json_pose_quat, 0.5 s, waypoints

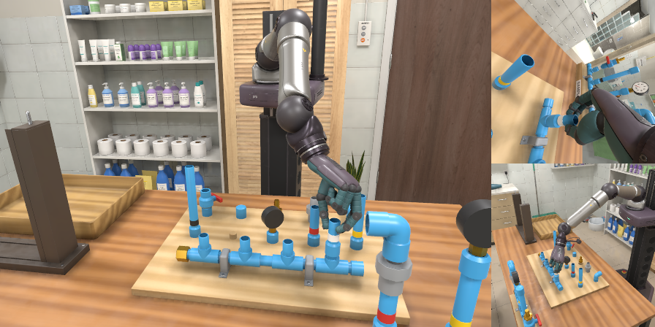R 738 340 886, 34 -5 -94, 19 98 1, 13, tips 14 31 124, 24 60 125, 7 59 125, -10 43 56, -22 42 51. Base. Camera 1358 402 1243, -87 -35 -35, -36 93 -3
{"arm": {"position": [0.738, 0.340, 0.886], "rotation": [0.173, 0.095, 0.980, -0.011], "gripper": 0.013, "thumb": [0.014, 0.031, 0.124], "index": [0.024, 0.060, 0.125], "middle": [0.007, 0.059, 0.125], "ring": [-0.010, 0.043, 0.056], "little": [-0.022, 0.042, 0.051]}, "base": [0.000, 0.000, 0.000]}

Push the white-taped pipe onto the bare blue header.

{"arm": {"position": [0.736, 0.339, 0.878], "rotation": [0.167, 0.094, 0.981, -0.012], "gripper": 0.001, "thumb": [0.017, 0.057, 0.114], "index": [0.021, 0.046, 0.120], "middle": [0.006, 0.048, 0.119], "little": [-0.021, 0.041, 0.052]}, "base": [-0.001, 0.000, 0.000]}
